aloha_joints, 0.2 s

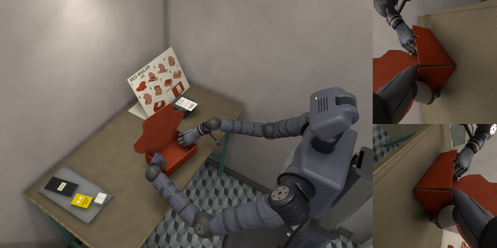R joints 34 16 -38 84 34 -50 -57, 652 -65 840, 63 -15 -76, 22 98 0, 8, tips 15 35 125, 21 56 125, 4 58 124, -12 61 121, -28 57 109. L joints 43 23 -32 64 76 -57 -106, 691 156 840, 64 -8 -76, 13 99 1, 7, tips 15 -36 124, 21 -58 125, 4 -59 125, -13 -61 121, -28 -61 109. Torso joints 703. Base. Camera 135 765 2019, 36 -59 -73, -84 -54 2
[0.750, 0.403, -0.565, 1.110, 1.320, -0.999, -1.853, 0.07, 0.015, -0.036, 0.124, 0.021, -0.058, 0.125, 0.004, -0.059, 0.125, -0.013, -0.061, 0.121, -0.028, -0.061, 0.109, 0.595, 0.286, -0.662, 1.468, 0.601, -0.876, -0.992, 0.08, 0.015, 0.035, 0.125, 0.021, 0.056, 0.125, 0.004, 0.058, 0.124, -0.012, 0.061, 0.121, -0.028, 0.057, 0.109, 0.703, 0.000, 0.000, 0.000]

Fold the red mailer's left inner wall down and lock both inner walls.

[0.793, 0.408, -0.572, 1.109, 1.323, -1.069, -1.784, 0.14, 0.016, -0.033, 0.124, 0.021, -0.062, 0.125, 0.004, -0.063, 0.125, -0.013, -0.065, 0.121, -0.028, -0.065, 0.109, 0.633, 0.293, -0.650, 1.474, 0.665, -0.950, -0.977, 0.14, 0.016, 0.032, 0.124, 0.021, 0.060, 0.125, 0.004, 0.062, 0.124, -0.012, 0.065, 0.121, -0.028, 0.061, 0.109, 0.703, 0.000, 0.000, 0.000]
